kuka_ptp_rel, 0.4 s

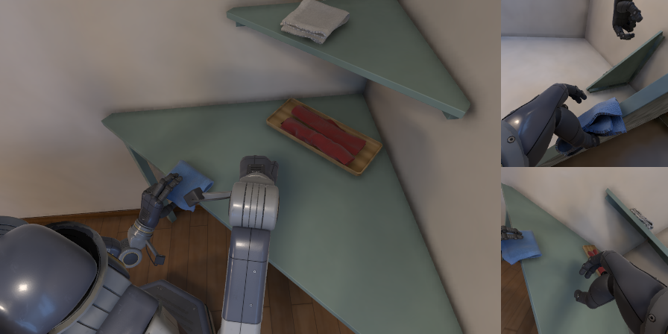R joints 90 51 -69 123 68 -78 -6, 417 -276 192, 16 7 -99, 89 42 17, 32, tips 15 23 125, 23 70 125, 6 70 125, -10 40 66, -21 39 59. L joints 58 4 -118 52 -139 -82 147, 422 -23 13, 97 -21 -9, -8 2 -100, 80, tips 15 1 124, 24 -94 125, 7 -94 125, -10 -40 66, -22 -39 59. Torso joints 552. Base. Camera 99 -464 776, 51 30 -81, 45 -89 -5

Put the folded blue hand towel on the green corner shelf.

L: PTP_REL {A1 -0.68, A2 3.21, A3 -5.49, A4 3.44, A5 6.33, A6 -1.03, A7 -3.72}
L: GRIP(79.4)
